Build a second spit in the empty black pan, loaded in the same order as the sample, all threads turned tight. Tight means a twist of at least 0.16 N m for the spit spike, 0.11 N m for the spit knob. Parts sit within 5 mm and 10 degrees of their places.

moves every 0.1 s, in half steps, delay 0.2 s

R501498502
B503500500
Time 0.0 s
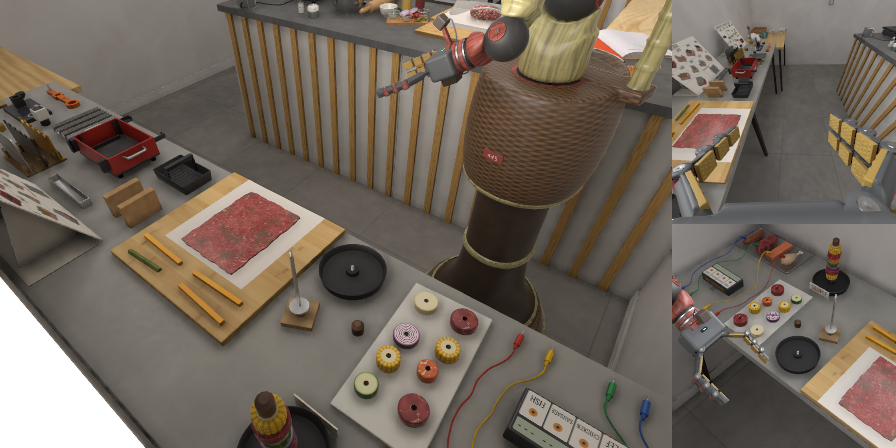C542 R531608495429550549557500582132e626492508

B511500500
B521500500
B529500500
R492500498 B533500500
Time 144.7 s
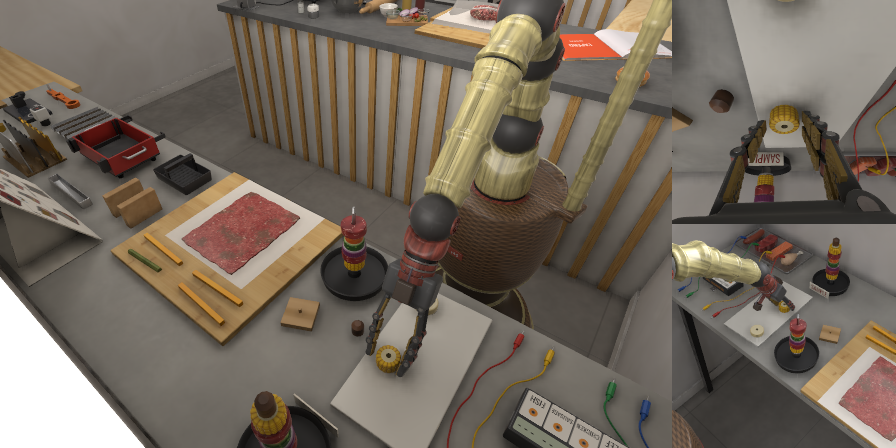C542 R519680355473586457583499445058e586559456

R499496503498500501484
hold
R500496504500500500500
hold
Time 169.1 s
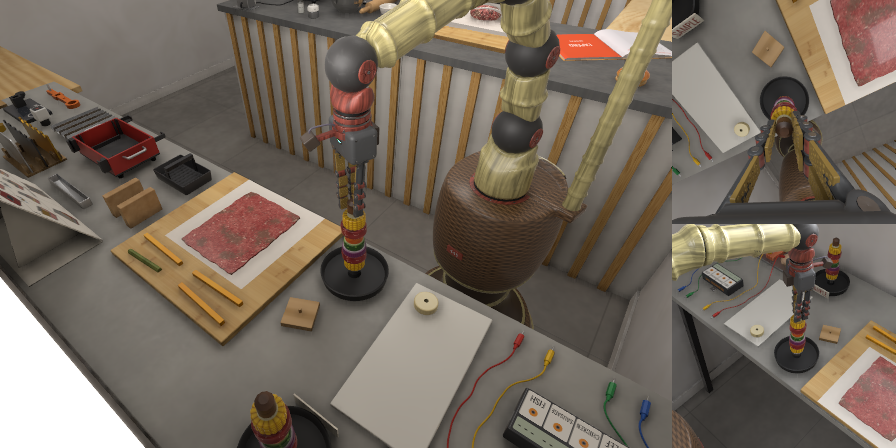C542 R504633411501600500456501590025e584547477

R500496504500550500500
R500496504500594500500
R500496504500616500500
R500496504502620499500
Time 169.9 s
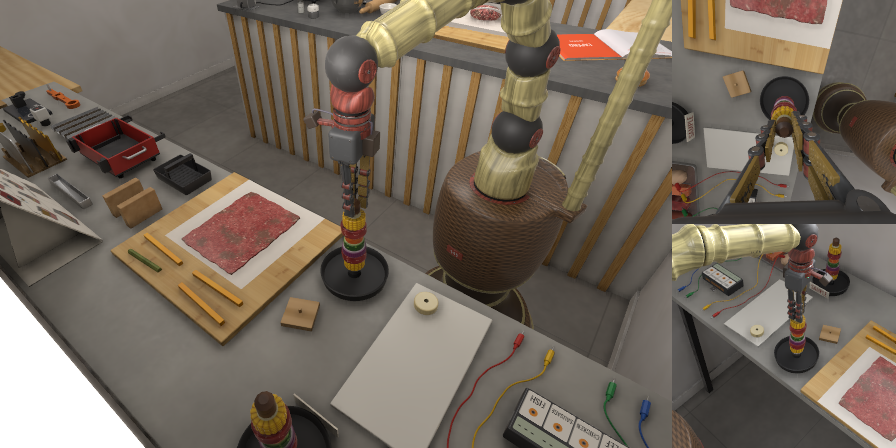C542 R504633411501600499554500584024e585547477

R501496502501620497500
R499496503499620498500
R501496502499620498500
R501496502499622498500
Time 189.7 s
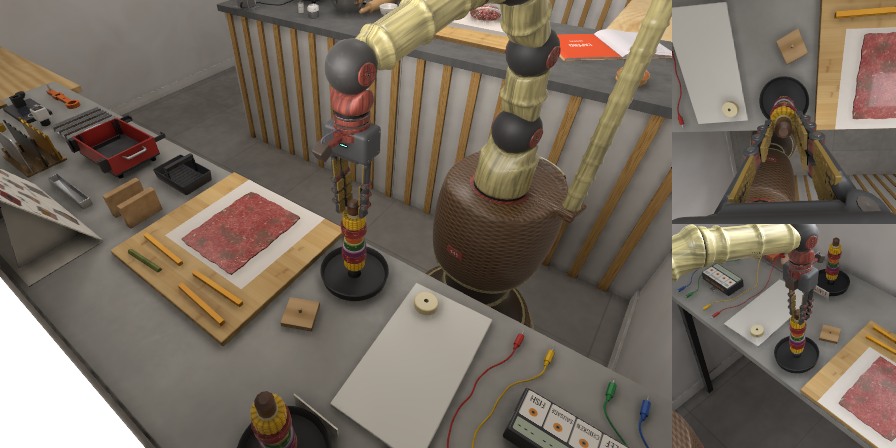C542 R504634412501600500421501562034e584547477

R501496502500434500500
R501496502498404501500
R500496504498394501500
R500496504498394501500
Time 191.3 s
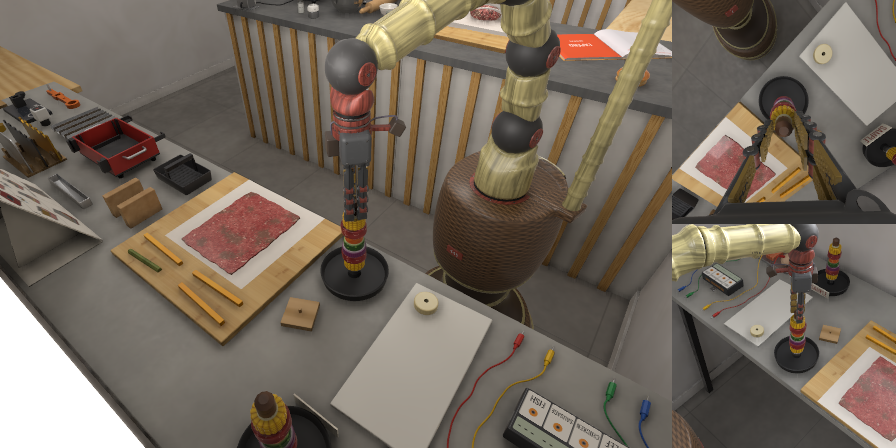C542 R504633411501600500515500401034e584547477

hold
hold
hold
hold
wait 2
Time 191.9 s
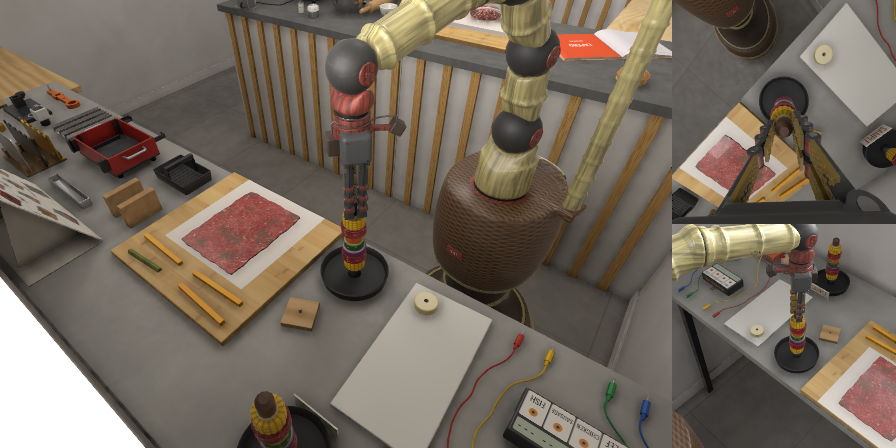C542 R504633412501600500515500401025e584547477

hold
R501496502498506501500
R501496502498538501500
R501498502500574500500
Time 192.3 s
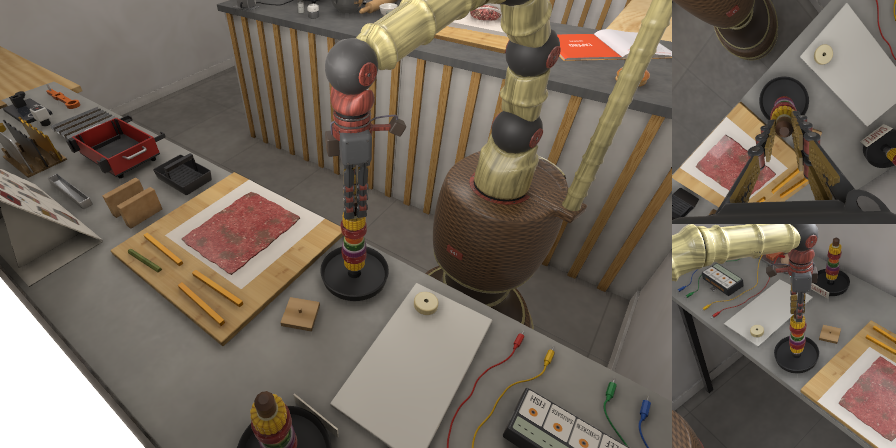C542 R504633412501600500515500401024e584547477

R501498502500590500500
R501498502498592501500
R499498503498594501500
R499498503497594499500
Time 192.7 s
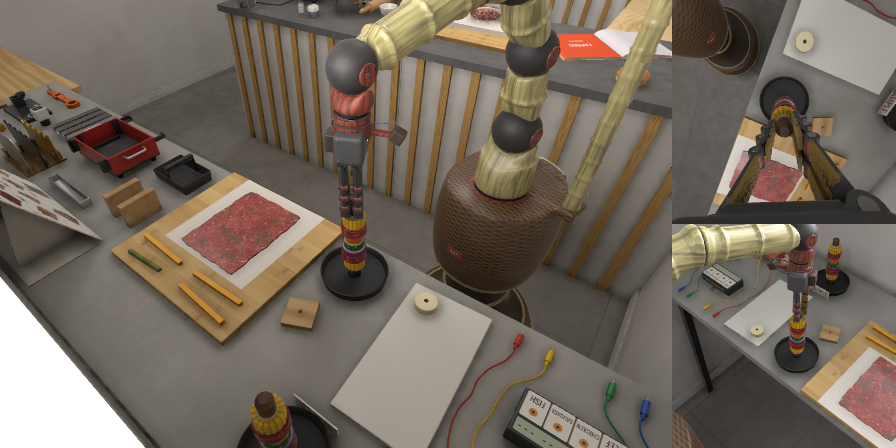C542 R504633412501600500471501404024e584547476

R499498503498594501500
R500498500500590500500
R498498501500580500500
R499498503498572501500
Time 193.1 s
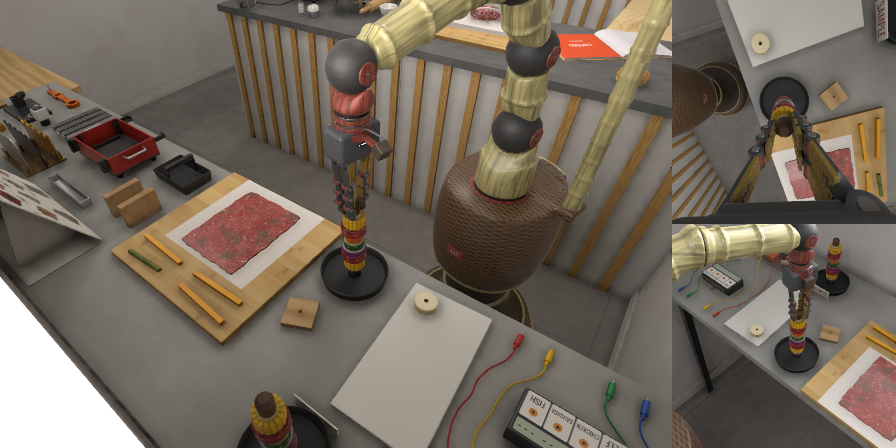C542 R504633412501600500416501446024e584547476

R499498503498568501500
R498498501500566500500
R499496503500566500500
R499498503499562503500
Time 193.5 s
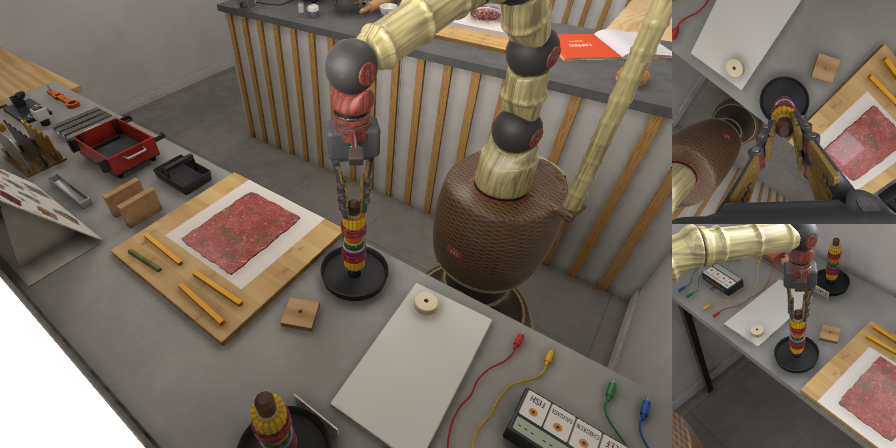C542 R505633412502600500400502504024e584547476

R499498503499540503500
R500496504
R500496504500504500500
hold
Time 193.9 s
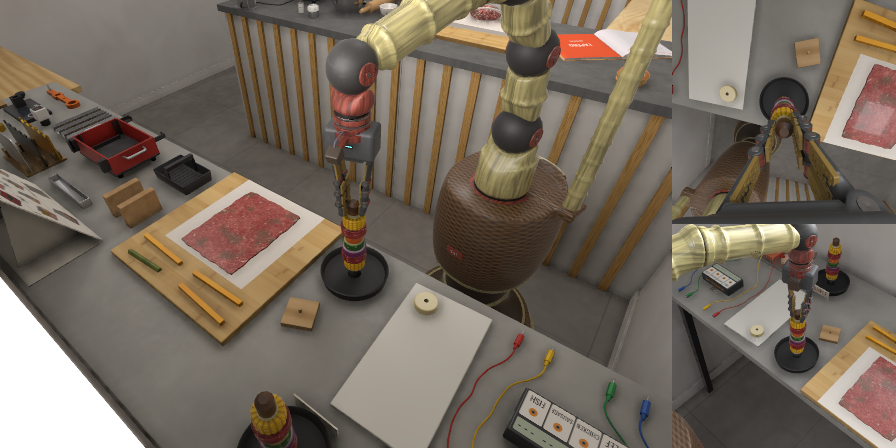C542 R504633411501600500407501538024e584547477

R500496504500502500540
R500496504500502500540
R500496504500502500540
R500496504500502500540
R500496504500502500540
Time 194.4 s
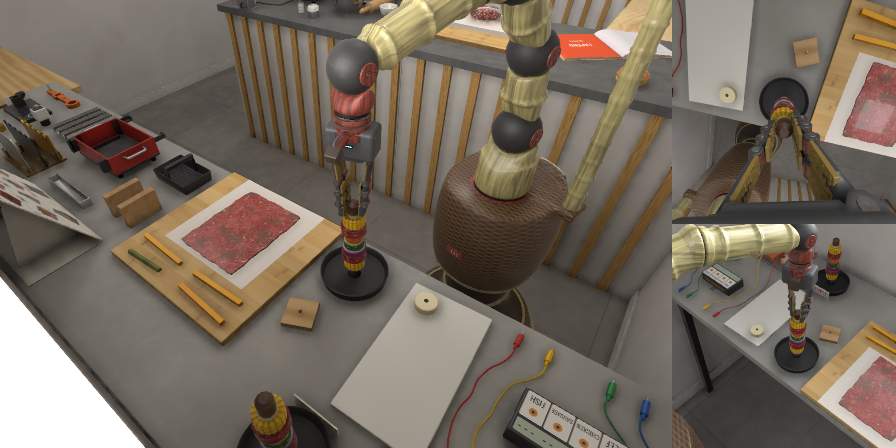C542 R504633411501600500407501538024e585547477

R501498502500502500540
R501498502500502500540
R501498502500500500534
R500496504
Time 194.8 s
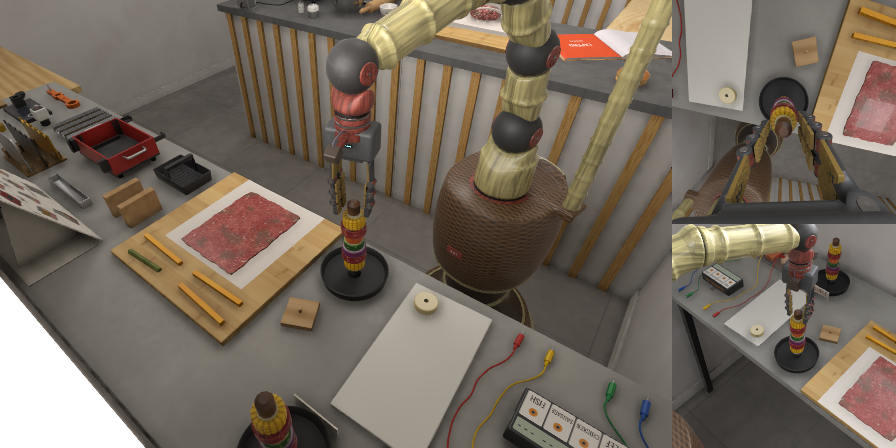C542 R504633411501600500408501539055e585547477

hold
hold
hold
R501496502
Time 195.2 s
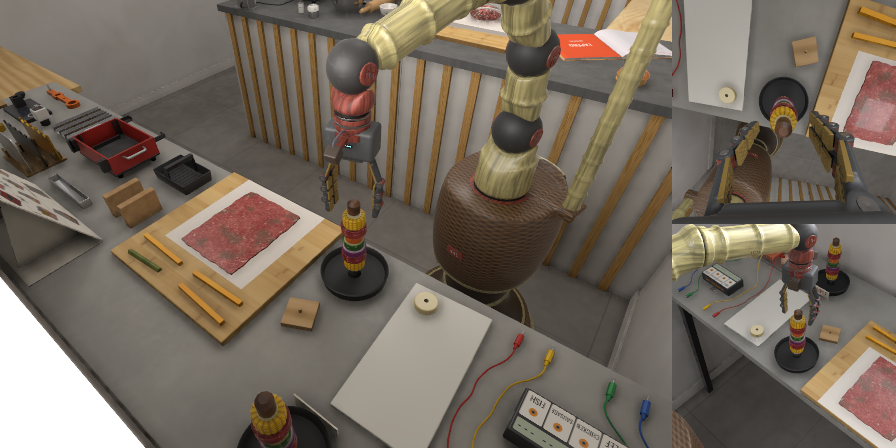C542 R504633412501600500408501539080e585547477

R501484502
R502470503
R504452507501490502500
R509444511503478505500
R518450517506454510500
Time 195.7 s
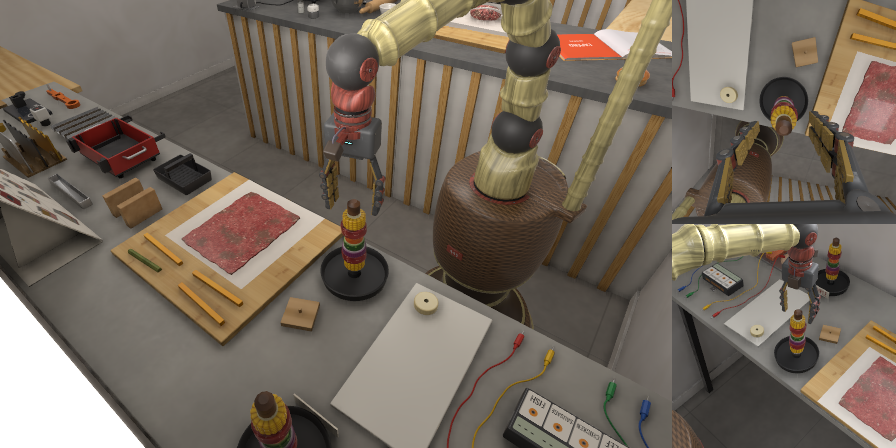C542 R505630412501600500408501538080e586546477

R525466525511428514500
R532478529513408518500
R536488532516398521500
R538492535517394523500
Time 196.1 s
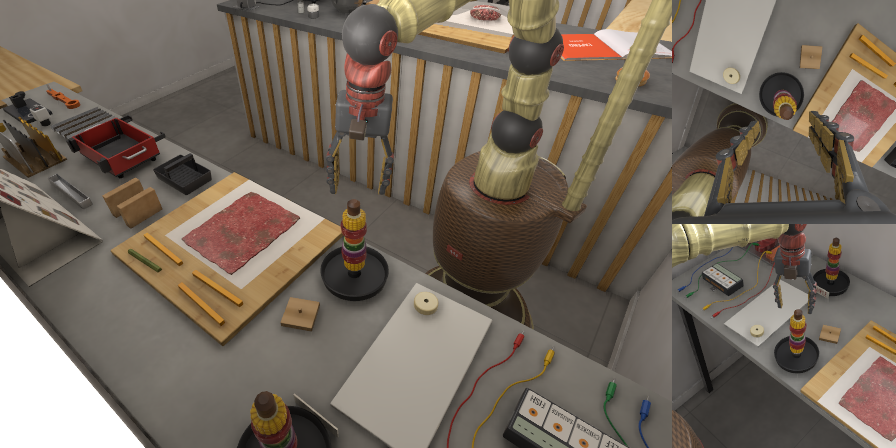C542 R508621414493600503400493506080e592544481

R538492535518394522500
R537492533518394522500
R536494532516394521500
R536492532516396521500
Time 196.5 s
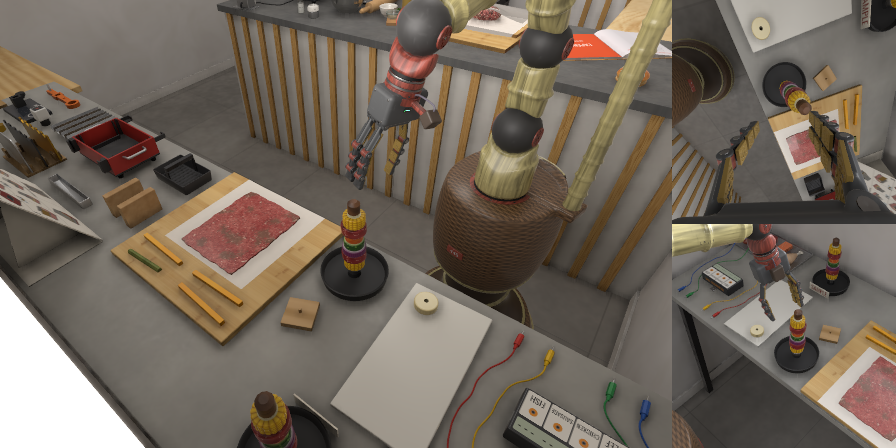C542 R516620421474597502428482433080e608540493

R537492533517398520500
R535494530516404518500
R531494528513412518500
R525496522512428516500
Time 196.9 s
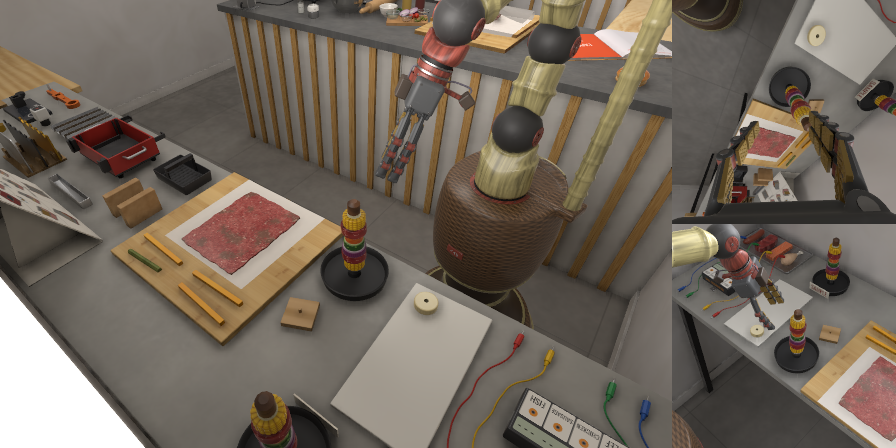C542 R525619428462591485509487401080e627540512

R521496518510442512500
R515496512507460507500
R509496511505476504500
R504496507501488502500
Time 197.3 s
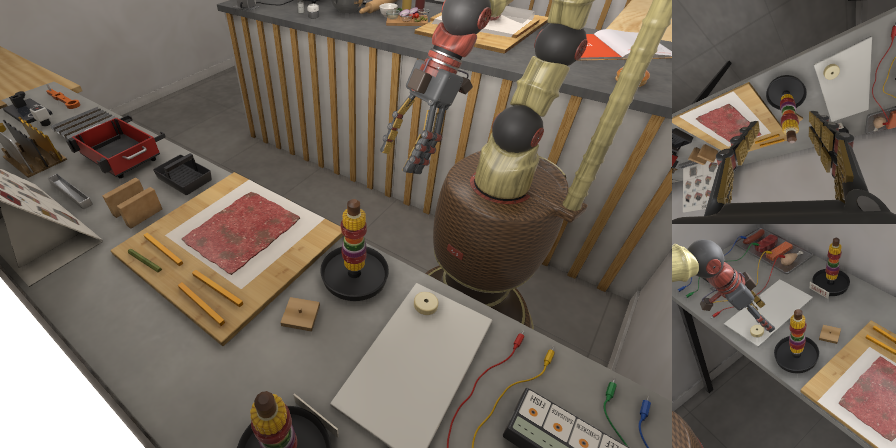C542 R530619432463589472557498418080e635541517

R502496503500496500500
hold
hold
hold
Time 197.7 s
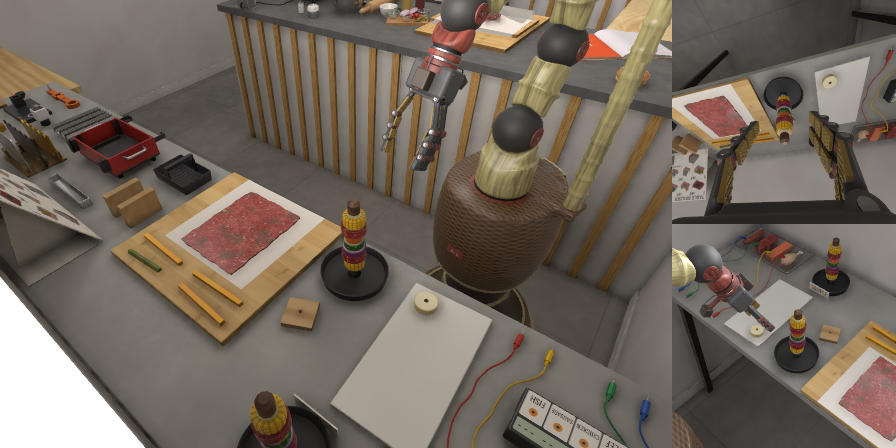C542 R531618433465589470563499423080e636541517

hold
hold
hold
hold
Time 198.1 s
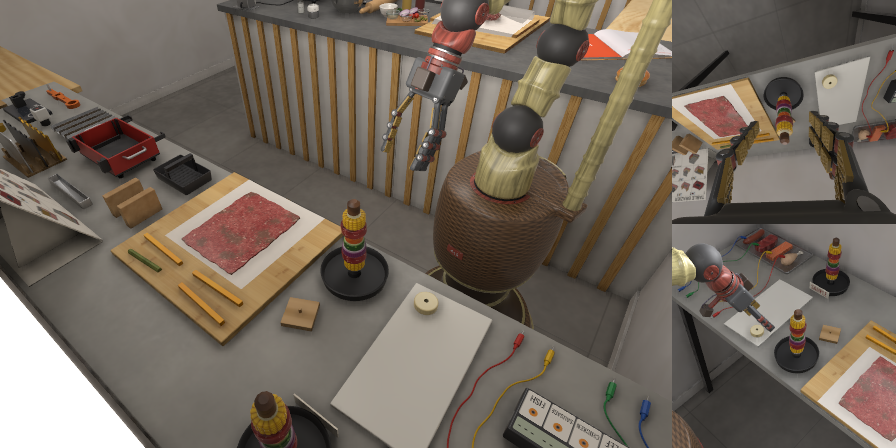C542 R531619433465589470563499422080e636541517

hold
hold
hold
hold
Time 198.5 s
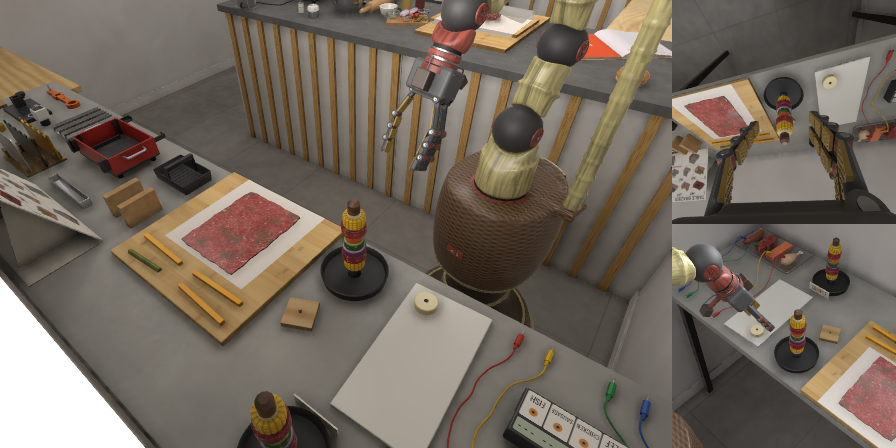C542 R531618433465589470563499422080e636541517

done
